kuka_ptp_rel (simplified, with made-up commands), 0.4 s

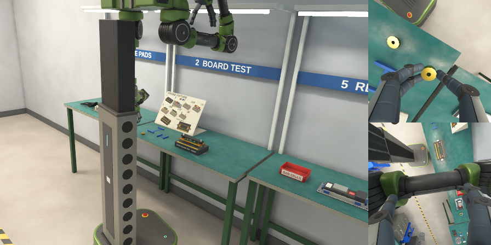R joints -2 77 129 -1 113 1, 266 -212 1620, 0 0 -100, 100 0 0, 126, tips 0 -75 146, 12 74 147, -12 74 147. L joints 44 -14 94 -40 -77 -91, 243 474 876, 0 0 -100, -58 82 0, 21, tips 0 20 145, 12 -19 146, -12 -18 145. Torso joints 823. Base. Camera -719 -1320 1572, 60 73 -32, 79 -61 6

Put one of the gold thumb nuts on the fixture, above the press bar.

R: PTP_REL {A1 0.06, A2 -0.04, A3 -0.02, A4 0.03, A5 0.06, A6 -0.04}
L: PTP_REL {A1 -14.99, A2 2.53, A3 -0.29, A4 0.76, A5 -6.04, A6 3.86}
L: GRIP(5.6)
L: SET_thumb({thumb_x 0.0, thumb_y -3.2, thumb_z -1.1})
L: SET_index({index_x 0.0, index_y 2.7, index_z -1.1})
L: SET_middle({middle_x 0.0, middle_y 3.3, middle_z -0.9})
